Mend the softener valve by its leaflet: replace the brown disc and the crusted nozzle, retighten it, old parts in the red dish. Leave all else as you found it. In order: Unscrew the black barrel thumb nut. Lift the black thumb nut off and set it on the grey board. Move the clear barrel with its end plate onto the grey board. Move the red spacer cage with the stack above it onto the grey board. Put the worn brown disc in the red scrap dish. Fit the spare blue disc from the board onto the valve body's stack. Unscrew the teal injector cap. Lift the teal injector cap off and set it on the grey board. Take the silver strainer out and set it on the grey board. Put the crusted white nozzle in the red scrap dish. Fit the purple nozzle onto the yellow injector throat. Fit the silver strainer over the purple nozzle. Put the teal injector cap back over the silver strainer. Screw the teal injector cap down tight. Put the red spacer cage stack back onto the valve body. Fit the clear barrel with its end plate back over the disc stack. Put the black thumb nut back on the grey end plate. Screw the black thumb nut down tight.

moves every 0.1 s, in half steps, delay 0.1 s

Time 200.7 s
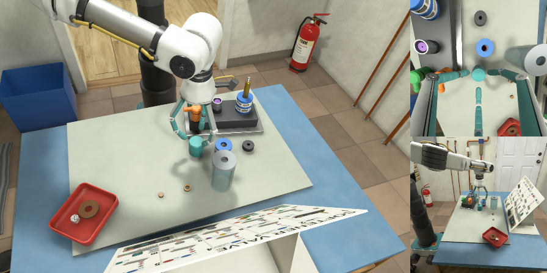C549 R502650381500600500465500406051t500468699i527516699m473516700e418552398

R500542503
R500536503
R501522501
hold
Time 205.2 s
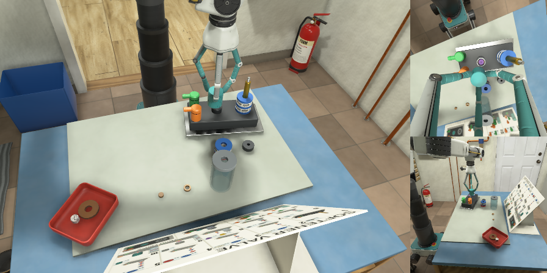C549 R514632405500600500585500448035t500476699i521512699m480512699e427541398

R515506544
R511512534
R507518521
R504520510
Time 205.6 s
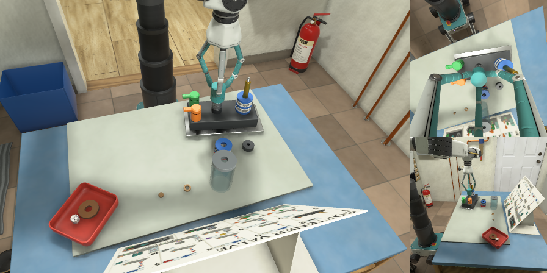C549 R516634411500600500585500448035t500476699i521512699m480512699e430542399

R501518504
hold
R500506503
hold
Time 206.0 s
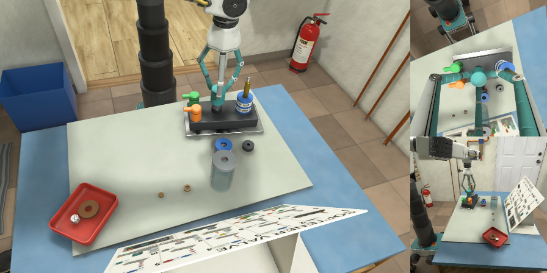C549 R516636412500600500585500448035t500476699i521512699m480512699e430544399

hold
hold
R503516503
R503534503t500509498i486492496m513490496
R503544503
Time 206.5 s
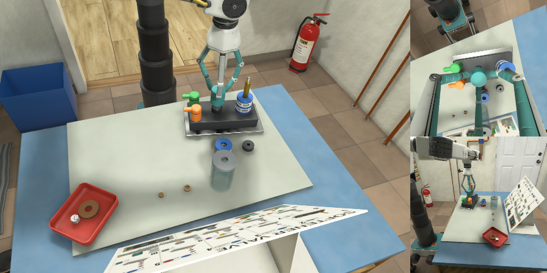C549 R516638412500600500585500448035t500476699i521512699m480512699e431545399

R501536501
R501522501
Rm515492495
hold
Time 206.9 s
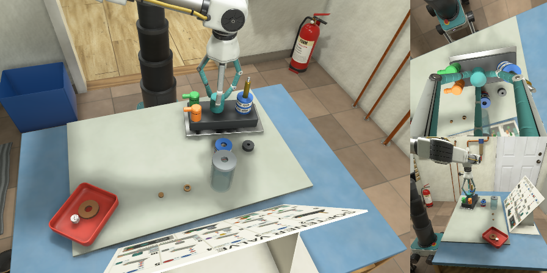C549 R516644412500600500585500447035t500476699i520512699m479511699e431548400

Rt500512497i485491495m517491495
Rt500514496i483490494m519490494
R501500501499506501500t500515496i481489493m521489493
R501500501499544501500
R500500503500588500500
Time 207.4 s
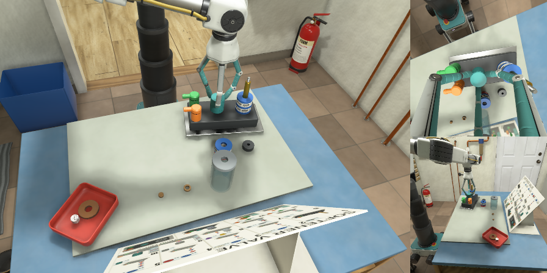C549 R516644412500600500581500442034t500476699i520511699m480511699e431548400

R500500503500622500500m519488493
R500500503500634500500
R500500503500638500500
R500500503500638500500
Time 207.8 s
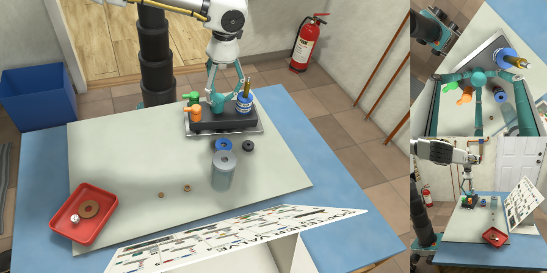C549 R516644412500600500519500402034t500476699i520511699m480511699e431550400

R500500503500638500500
R501500504500636500500
R501500504500636500500
R501500504499636499500e497508500
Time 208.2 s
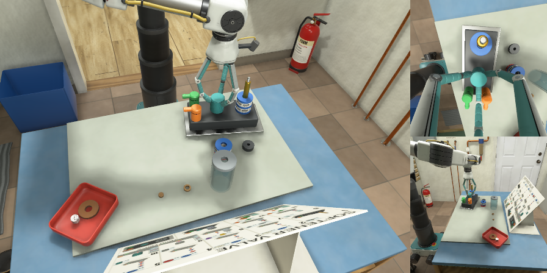C549 R516644412500600500450500414034t500476699i521511699m480512699e430552400

R501500504500638500500
R501500504500638500500
R503500503500636500500
R503500503500636500500
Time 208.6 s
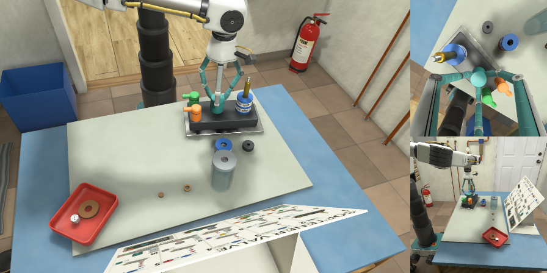C549 R516644412500600500401500489034t500476699i521511699m480512699e430554400

R503500503500636500500
R503500503500636500500
R503500503500636500500i480490493m519487493
R503500503499636501500
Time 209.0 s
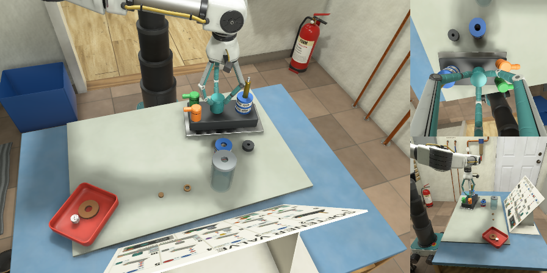C549 R516644412500600500424500565034t500476699i521511699m480512699e429556401

R503500503499638501500
R503500503500638500500
R501500501499638499500
R501500501499636499500
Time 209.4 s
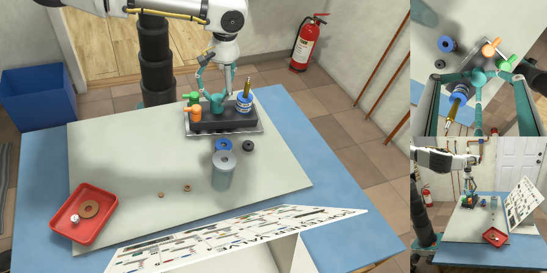C549 R516644412500600500486500599034t500476699i521511699m480511699e429560402

R501500501500636500500
R501500501500628500500
R501500501500592500500
hold
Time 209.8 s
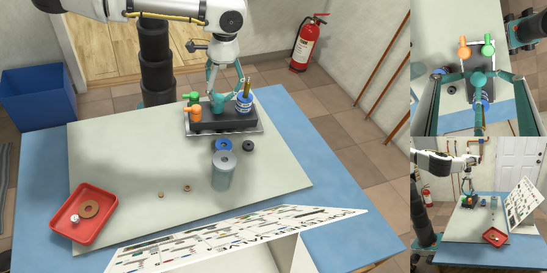C549 R516644412500600500565500576034t500476699i520512699m480511699e428563403

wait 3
Rt500511497i485492495m514490495
Rt500504499i495497499m505497499
R501500501500498500500t500499500i501500500m499500500
R501498501500490500500t500499500i501501500m499501500
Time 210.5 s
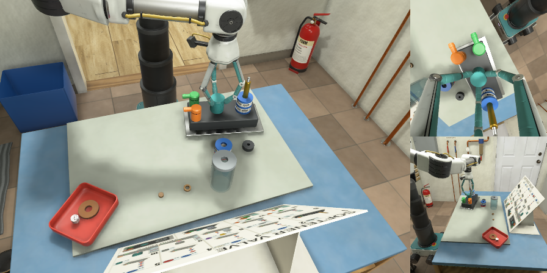C549 R516644412500600500570500572036t500475699i521512699m479512699e428564403

R501498501500452500500t500498500i501501500m498501500
R500498503500410500500t500498500i502501500m498501500
R500498503499380501500t500496500i503501500m497502500
R500498503499368501500i503501500
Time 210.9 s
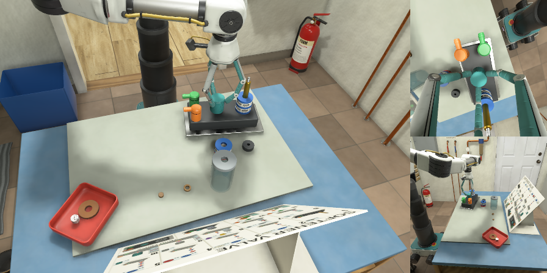C549 R516645412500600500542500591041t500473699i523514699m477513699e428562402

R503498503500364500500t500499500m498502500
R503498503500364500500t500499500m498501500
R503498503500364500500
R501498504500364500500
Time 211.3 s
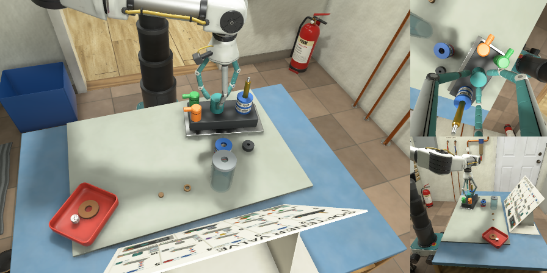C549 R516645412500600500463500593047t500470699i526515699m474515699e429558401

R501498504500364500500i501501500
R501498501500364500500
R501498501500364500500t500500501
R501498501499364501500
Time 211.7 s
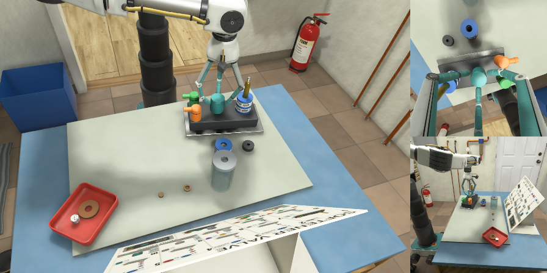C549 R516644412500600500404500527048t500470699i526515699m473515699e430555401

R500498503499364501500
R500498503500364500500
R500498503500364500500
R500498503501364501500
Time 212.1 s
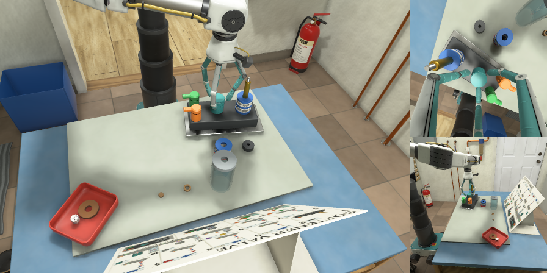C549 R516645412500600500410500457048t500470700i527516699m473515699e430553400

R501498501500364500500
R503498503500364500500
R501498501500364500500
R500498503500364500500
